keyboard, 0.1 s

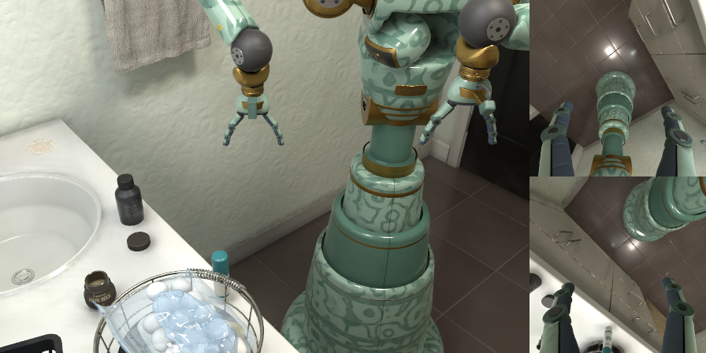R -21 507 824, 0 100 2, 100 0 0, 83, tips 0 -50 96, 0 49 97. L 277 403 661, 0 100 0, -100 0 0, 83, tips 0 50 96, 0 -49 97. Camera 644, 0 58 82, 100 0 0

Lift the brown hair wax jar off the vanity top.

-
